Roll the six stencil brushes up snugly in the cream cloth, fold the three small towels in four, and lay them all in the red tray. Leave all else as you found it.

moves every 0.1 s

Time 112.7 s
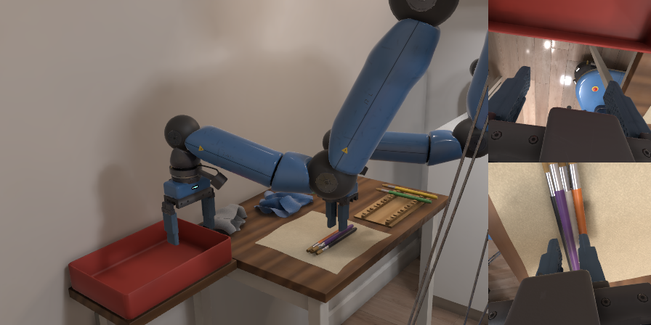C519 R551667588500600499428500569024e630605574 L462640534500600500570500571094e536598507

hold
R501499500
hold
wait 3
R509497509500506500500
R519495517500513500503
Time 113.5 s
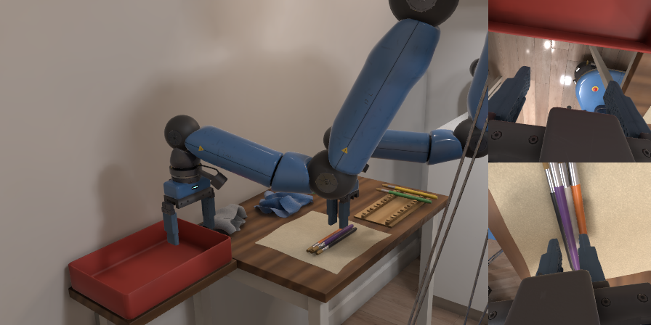C519 R553665589500600499430500572024e631605574 L462640534500600500570500571094e536598507

R523495521501517500500
R524496521501517499500
R523496520500516499500
R522496520500516500504
R522497520500517500500
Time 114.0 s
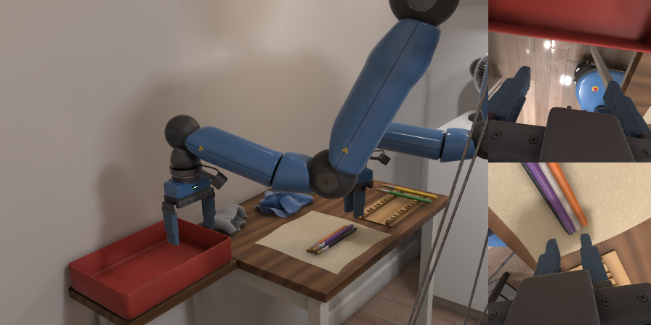C519 R565663601500600500456500590028e640607573 L462640534500600500570500571094e536598507

R523497520501517500500
R523497521501516500500
R523497521500516500500
R523497520500517499500
R522498521501517499503
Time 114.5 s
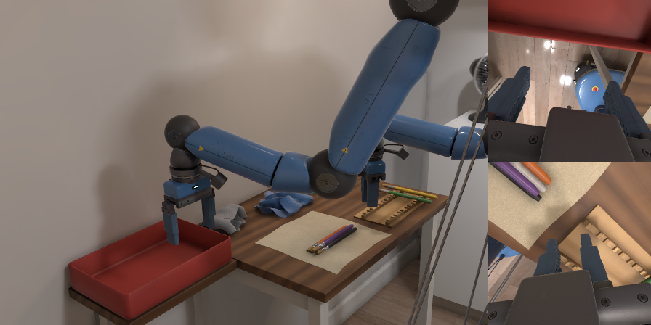C519 R578661612500600500487500599028e646607571 L462640534500600500570500571094e536598507

R523500521501516500500
R525501522500516500500
R526501523500517500500
R527502524500517499500
R527503524501517499500
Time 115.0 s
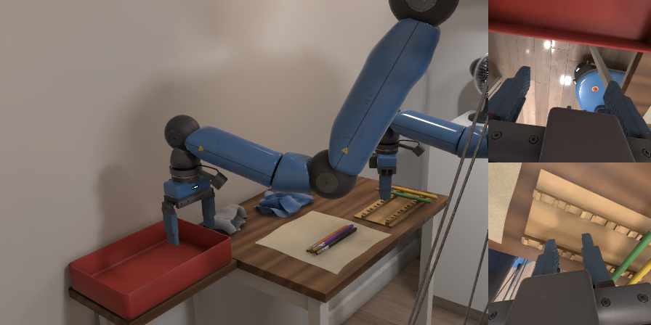C519 R590662623500600500516500599031e649607569 L462640534500600500570500571094e536598507

R526503524501517500500
R526503523500516500500
R525503522500516500500
R523504520501517499500
R521504519501517499500
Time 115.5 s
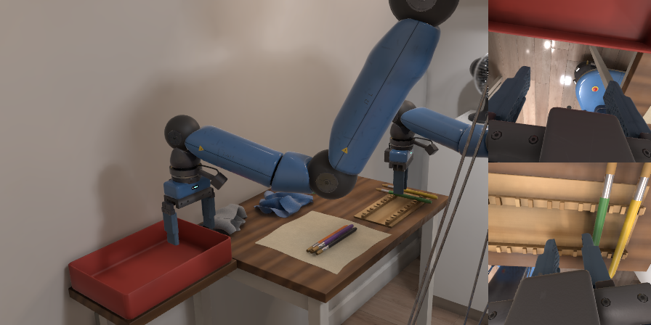C519 R604663636500600500546500589031e648607569 L462640534500600500570500571094e536598507

R518504517500517500500
R515504514500516500500
R509508508501509500500
R503512502501503500500
R501514499
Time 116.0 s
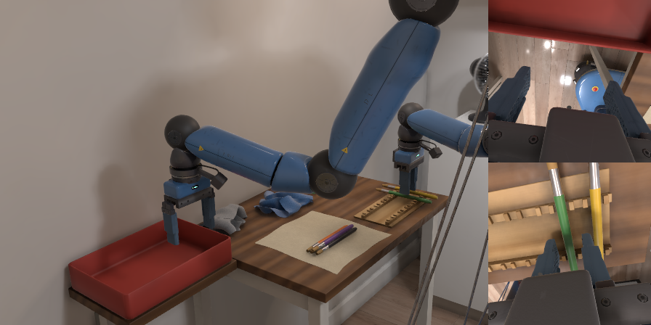C519 R612668643500600501567500575031e647607571 L462640534500600500570500571094e536598507

R500514499
R500509500
hold
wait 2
R500500500500500500496
hold
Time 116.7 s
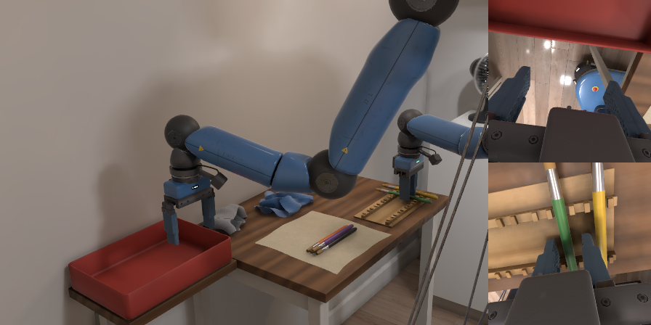C519 R612672643500600501567499575031e647607571 L462640534500600500570500571094e536598507

hold
hold
R500499500500500500496
hold
R500500499500500500496
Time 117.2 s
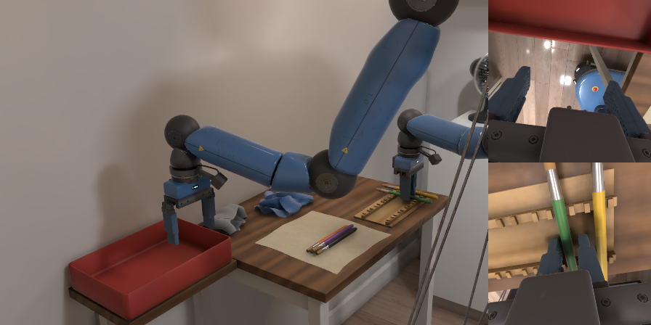C519 R612672643500600501567499575023e647607571 L462640534500600500570500571094e536598507

hold
R500500500500500500496
hold
R500500500500500500496
hold
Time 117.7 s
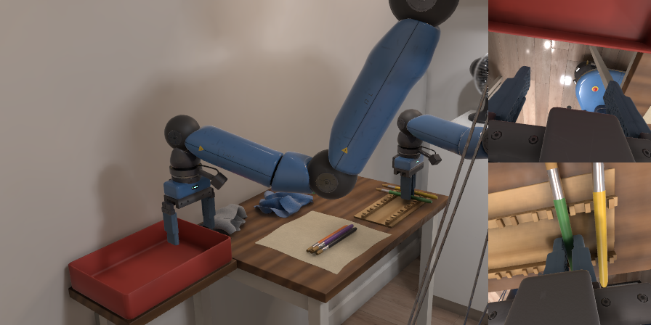C519 R612672643500600501567499575012e647607571 L462640534500600500570500571094e536598507

R500500500500500500497
hold
hold
R500500500500500500497
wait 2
R501492499
R501484499
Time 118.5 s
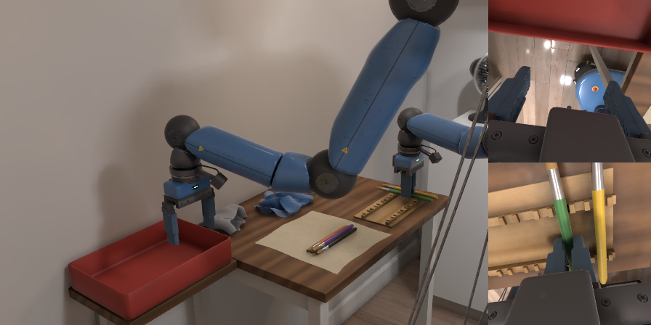C519 R612670643500600501567499575011e647607571 L462640534500600500570500571094e536598507

R501482499
R500485498500499500500
R494489494499493500500
R487493489499486500500
R482495485500483500500
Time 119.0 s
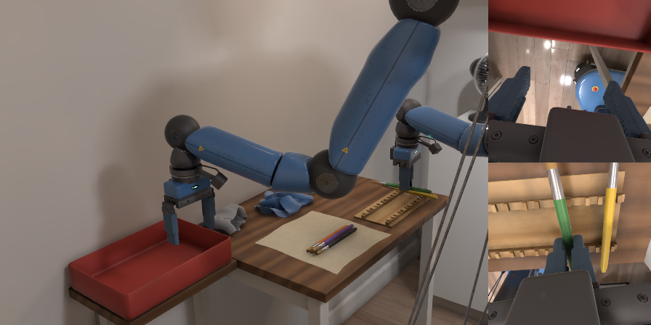C519 R609663639500600500556500583011e648607570 L462640534500600500570500571094e536598507

R479496483500483500500
R477496481500483500500
R475496479500483500500
R474496477499484500500
R473497477499484500500
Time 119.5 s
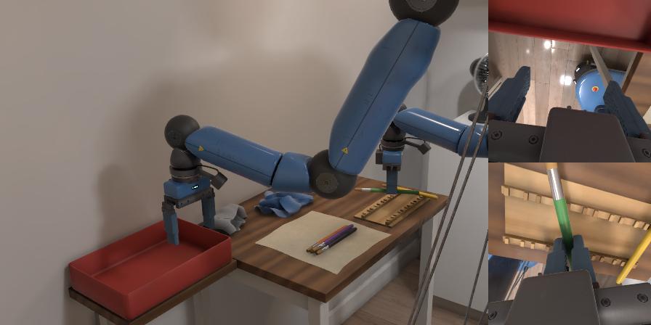C519 R597661629501600500529500596011e649607569 L462640534500600500570500571094e536598507

R472497477500483501500
R472497477500483501500
R473497478499483500500
R474498479499483500500
R475500480499484501500
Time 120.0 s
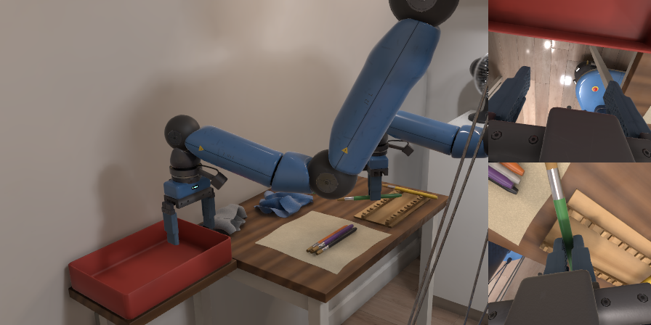C519 R580660616500600500494500600011e647607571 L462640534500600500570500571094e536598507

R476503480499484501500
R476504480500483500500
R476503480500483500500
R476504480500484500500
R475505480500484501500
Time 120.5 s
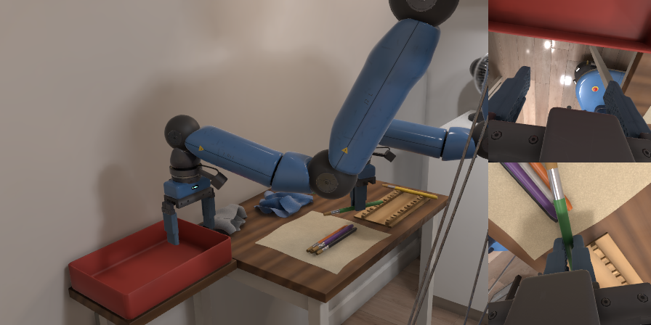C519 R568662606501600500466500594011e641607573 L462640534500600500570500571094e536598507

R476506480499483501500
R476506480499483500500
R476506480500484500500
R476506481500484501500
R476507481500483501500
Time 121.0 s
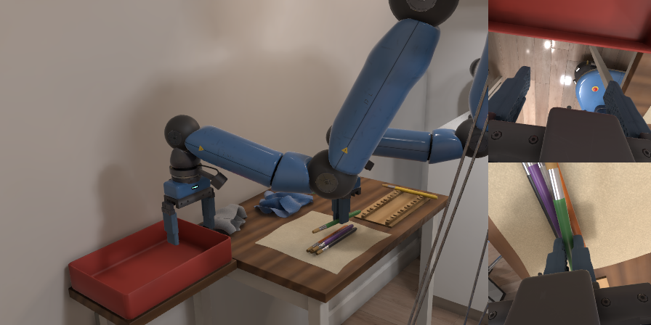C519 R553666594500600500436500577011e632605575 L462640534500600500570500571094e536598507

R478507481500485500500
R487503488499491500500
hold
R500500500
hold
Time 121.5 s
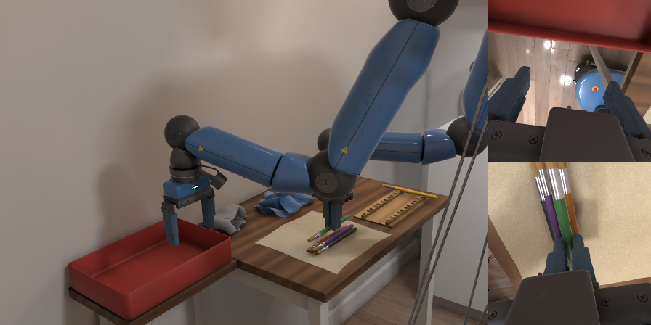C519 R548668590500600499427501569011e627604575 L462640534500600500570500571094e536598507

hold
R500502500
R500504500
R500504500
R500503500501500500500
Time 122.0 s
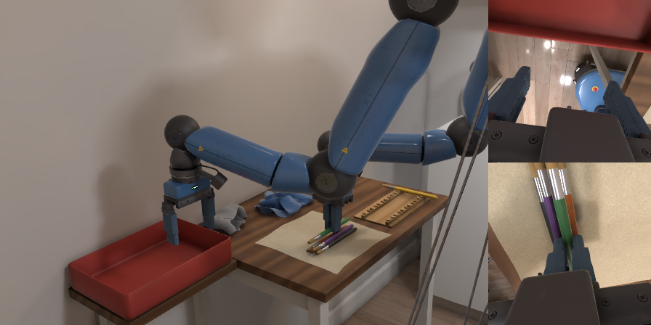C519 R548669590500600499428501569011e626604575 L462640534500600500570500571094e536598507

R500503500
R500502500
R500501500
hold
hold
R500500500500500500508
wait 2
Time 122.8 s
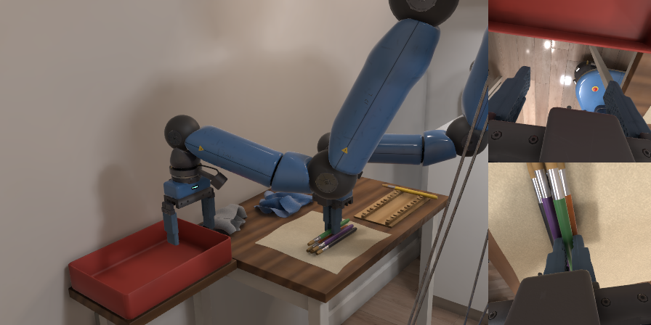C519 R548670590500600500428500569011e626604575 L462640534500600500570500571094e536598507

hold
hold
hold
hold
hold
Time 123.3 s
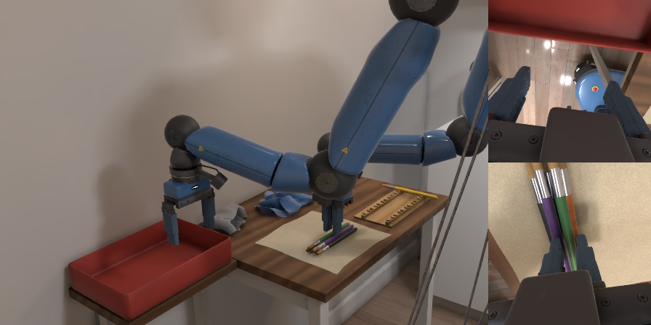C519 R548670590500600500428500569019e626604575 L462640534500600500570500571094e536598507

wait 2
R500498500500500500503
R501494500
R501489501500500500505
R501484501
R502483501
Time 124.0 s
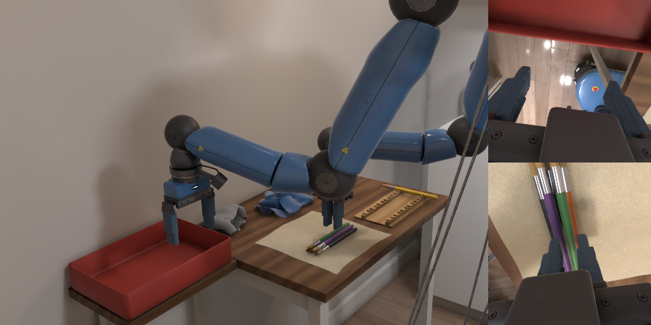C519 R548666590500600500428500569024e627604575 L462640534500600500570500571094e536598507

R501489500
hold
R500500500
hold
hold
hold
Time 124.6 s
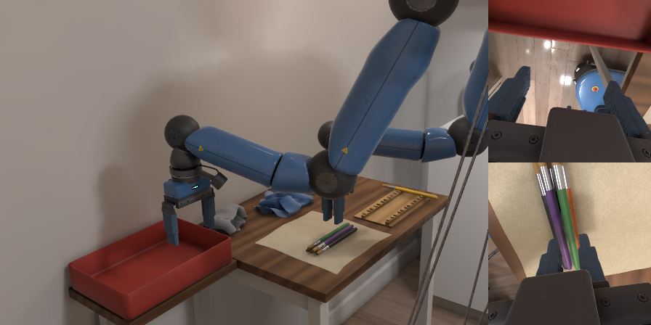C519 R549663590500600500428500569024e627605575 L462640534500600500570500571094e536598507

R512499509500507501500
R524498518500514501503
R529498522499517500500
R529498522500517500500
R528498521500517500500
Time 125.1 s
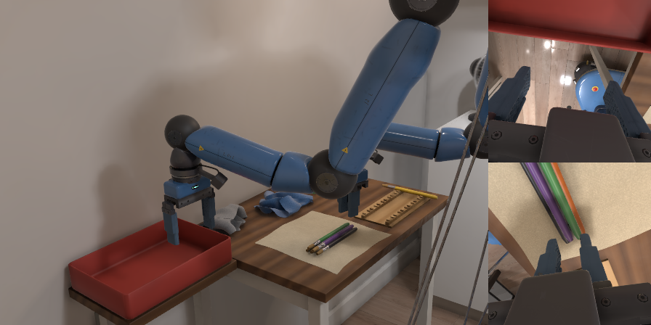C519 R560662599499600500446500584027e636606574 L462640534500600500570500571094e536598507

R527498521500516499500
R527499521500516499500
R527499522500517500500
R528499522500517500500
R528499522501517500503
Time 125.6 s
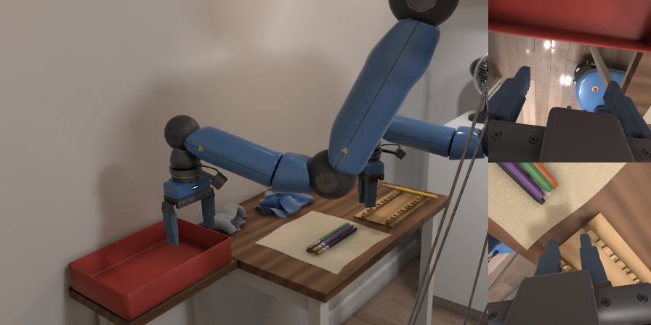C519 R575662611499600499475501597027e645607572 L462640534500600500570500571094e536598507

R527500522501516499500
R527500522500516499500
R527500523500517500500
R528501524500517500500
R529502525500517500500
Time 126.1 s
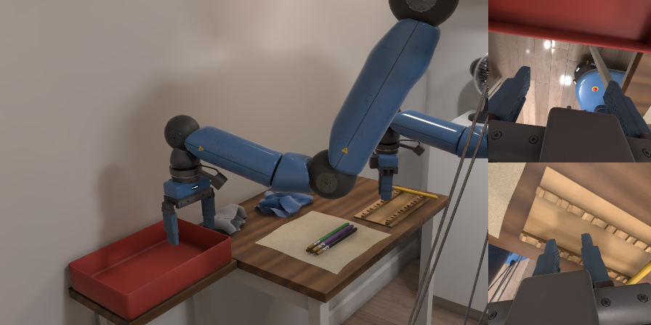C519 R592662625499600499510501600030e649607569 L462640534500600500570500571094e536598507

R530503526501517499500
R530503527501516499500
R529503527500516499500
R528503527500517500500
R528504525500517500500
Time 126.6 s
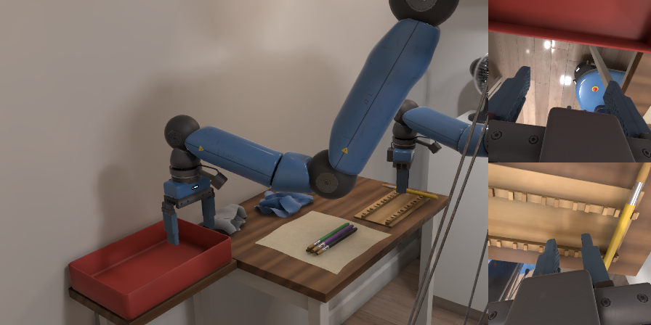C519 R607664638499600499538501593030e648607570 L462640534500600500570500571094e536598507

R526504523501517499500
R524504522501517499500
R521504519500517499500
R517505515500515500500
R509508509500509500500
